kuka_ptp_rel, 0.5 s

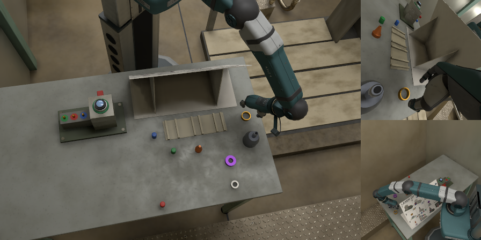R joints 5 81 47 89 165, 585 -49 85, -2 16 -99, -99 -12 0, 34, tips 15 13 124, 15 80 125, 6 43 74. Torso joints 837. Base. Camera 647 -678 1296, -18 32 -93, 75 65 8

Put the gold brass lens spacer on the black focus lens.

PTP_REL {A1 0.00, A2 0.20, A3 -0.25, A4 0.05, A5 0.00}
SET_torso({t1 -8.8})
